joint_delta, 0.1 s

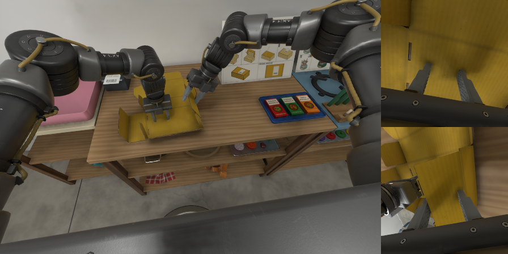R joints 100 24 -108 88 -50 23 -23, 572 -76 121, -4 47 -88, 7 -88 -47, 50. L joints 94 2 -116 72 -66 11 -13, 576 62 15, 1 0 -100, 8 -100 0, 50. Torso joints 686. Base. Head -8 55. Camera 118 -10 571, 57 -8 -82, -14 -99 0

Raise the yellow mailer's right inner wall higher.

R559472479496468528526499 L492498495493504499497501 T496 B500500500
